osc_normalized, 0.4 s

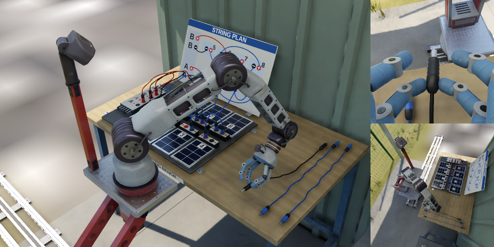R 543 -303 132, -79 4 -62, 12 99 -9, 43, tips 18 -29 147, 18 30 147, -18 14 145, -18 -14 145. Camera -415 -1007 1267, 55 60 -58, 71 -70 -6

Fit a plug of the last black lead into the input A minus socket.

[-0.179, 0.148, 0.725, -0.259, -0.211, -0.355, 0.32, 0.000, 0.000, 0.000, 0.000, 0.000, 0.000, 0.000, 0.000, 0.000, 0.000, 0.000, 0.000]
